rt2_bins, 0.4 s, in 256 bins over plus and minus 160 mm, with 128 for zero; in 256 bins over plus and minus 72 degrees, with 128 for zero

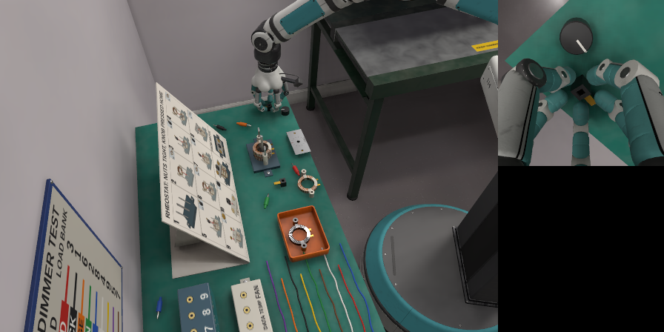R 708 -205 25, 0 0 -100, 94 35 0, 30, tips 0 -23 147, 22 -7 147, 14 19 146, -14 18 146, -22 -7 146. Camera 555 717 884, 16 -60 -78, -98 -17 -7

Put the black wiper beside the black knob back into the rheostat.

0 128 128 128 128 128 128 230 128 133 128 123 129 128 125 124 128 131 124 128 133 130 128
